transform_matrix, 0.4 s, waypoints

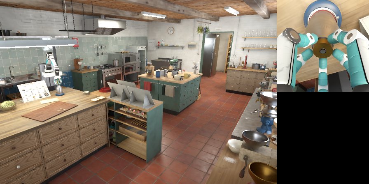R 661 -20 204, 0 0 -100, -92 -39 0, 40, tips 0 -28 146, 27 -9 146, 16 22 146, -16 23 146, -26 -9 146. Base. Camera 3845 -893 975, -73 62 -30, 65 76 0
matrix: 0.386 -0.922 -0.004 0.661 -0.922 -0.386 -0.002 -0.020 0.000 0.005 -1.000 0.204; gripper: 0.040; thumb: 0.000 -0.028 0.146; index: 0.027 -0.009 0.146; middle: 0.016 0.022 0.146; ring: -0.016 0.023 0.146; little: -0.026 -0.009 0.146
base: 0.000 0.000 0.000

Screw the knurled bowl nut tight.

matrix: 0.939 -0.343 -0.002 0.661 -0.343 -0.939 0.001 -0.021 -0.002 0.000 -1.000 0.204; gripper: 0.044; thumb: 0.000 -0.030 0.146; index: 0.029 -0.010 0.146; middle: 0.017 0.024 0.146; ring: -0.018 0.025 0.146; little: -0.029 -0.010 0.146
base: 0.000 -0.001 0.000
